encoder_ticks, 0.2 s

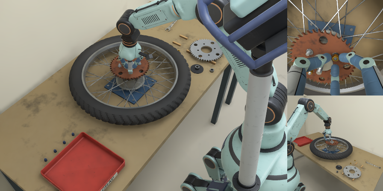R joints -11 23 91 -9 52 -55, 516 83 158, 8 -7 -99, 32 95 -4, 19, tips 0 -18 147, 15 9 146, -15 8 147. Torso joints 194. Base. Camera -168 777 1083, 44 -49 -75, -76 -66 -1
1919,2307,3085,1950,2644,1419,19,0,-18,147,15,9,146,-15,8,147,194,0,0,2048

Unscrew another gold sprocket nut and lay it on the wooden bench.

1919,2307,3083,1951,2647,1746,19,0,-18,147,15,9,146,-14,8,147,194,0,0,2048
